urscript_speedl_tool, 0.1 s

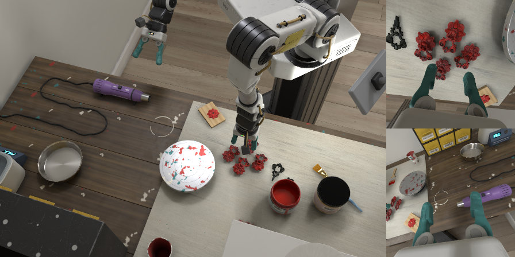R -210 1061 851, -33 54 -77, -91 2 40, 71. L 99 1192 595, -4 100 -8, -93 -1 37, 52. Camera 1256, -5 88 48, 100 6 0

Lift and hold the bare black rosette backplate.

speedl(in_tool([0.042, -0.156, 0.092, 0.38, 0.16, -0.21]), a=5) # right
rq_move(13) # right
speedl(in_tool([0.043, -0.264, 0.010, -0.10, 0.28, 0.58]), a=5) # left
rq_move(72) # left
